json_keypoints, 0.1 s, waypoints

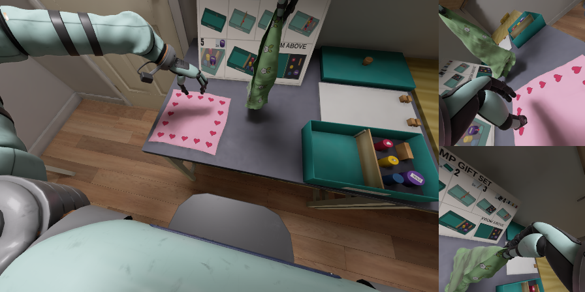R 557 -17 321, 2 -1 -100, 84 -54 2, 0, tips 13 35 106, 18 43 106, 3 38 106. L 509 201 111, 0 0 -100, -34 94 0, 39, tips 12 -14 104, 18 -65 105, 4 -65 105. Base. Head 13 54. Camera 170 18 488, 38 13 -91, 22 -97 -5
{"right": {"points": [555.0, -15.8, 440.9, 548.9, -12.0, 320.7, 565.7, -22.9, 321.2], "thumb": [13.0, 35.4, 105.6], "index": [17.8, 43.1, 105.8], "middle": [3.2, 38.3, 105.6]}, "left": {"points": [509.5, 201.3, 231.1, 499.0, 229.2, 111.1, 518.9, 173.5, 111.0], "thumb": [12.4, -13.6, 104.2], "index": [18.2, -65.2, 105.4], "middle": [3.7, -65.3, 105.0]}, "base": [0.0, 0.0, 0.000], "head": [0.227, 0.948]}

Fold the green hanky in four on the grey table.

{"right": {"points": [555.4, -15.6, 398.9, 549.3, -11.5, 278.8, 565.3, -23.4, 279.2], "thumb": [14.2, 52.6, 100.1], "index": [16.4, 32.0, 101.3], "middle": [3.8, 34.5, 103.4]}, "left": {"points": [509.4, 199.7, 230.9, 499.0, 227.9, 111.0, 519.1, 172.7, 110.7], "thumb": [12.5, -13.3, 104.2], "index": [18.1, -65.3, 105.4]}, "base": [0.0, 0.8, 0.000]}
